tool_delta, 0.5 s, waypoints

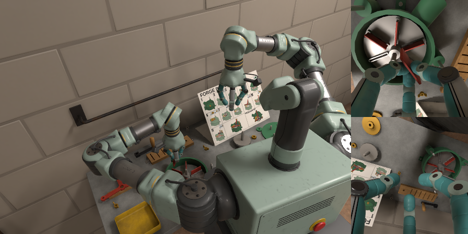R 165 487 721, 0 100 0, -95 0 -32, 31, tips 0 -24 147, 20 12 147, -20 12 147. L -68 717 682, 0 100 4, -94 -2 35, 0, tips 0 10 147, 6 -4 146, -6 -4 146. Base. Camera 876, -6 59 81, 100 10 0

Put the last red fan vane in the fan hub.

R500500500500500500501t500500500i501500500m499500500 L516452493505499575502t500484491i488513490m514513488 B500500500
